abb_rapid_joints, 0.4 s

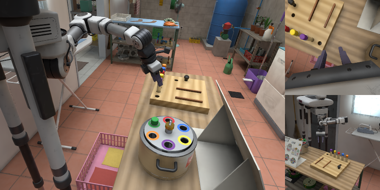R joints -38 100 81 134 101 80 -71, 615 -218 187, 38 -21 -90, -48 -88 0, 40. Torso joints 637. Base. Camera -50 -595 570, 70 48 -52, 60 -80 7
MoveAbsJ [-38.0,100.3,81.4,134.4,100.9,79.8,-70.8], vmax, fine, tool0;
g_MoveTo 39.8;
Set_torso [637.2];
Set_base [0.0,0.0,0.0];

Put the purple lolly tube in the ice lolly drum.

MoveAbsJ [-43.9,98.5,84.4,125.8,104.9,76.8,-64.7], vmax, fine, tool0;
Set_base [-0.1,0.0,0.0];
